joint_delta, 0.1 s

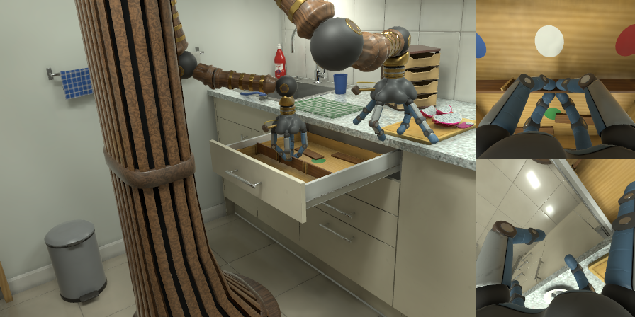R joints -96 -46 75 103 44 -88 26, 541 -400 989, 0 0 -100, 100 0 0, 62, tips 0 -41 173, 144 0 160, 0 41 172, -144 0 159. L joints 53 17 -105 86 17 -81 4, 459 9 822, 0 -2 -100, -70 72 -1, 12, tips 0 16 175, 14 1 174, -1 -16 175, -15 -1 175. Torso joints 654. Base. Camera -485 -1205 1413, 47 81 -35, 85 -53 -8

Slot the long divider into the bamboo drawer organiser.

R500500500500500500500499t500500500i503500497m500500500r497500497 L497499503494499505499488t500495497i492491495m508504498r506509496 B500500500
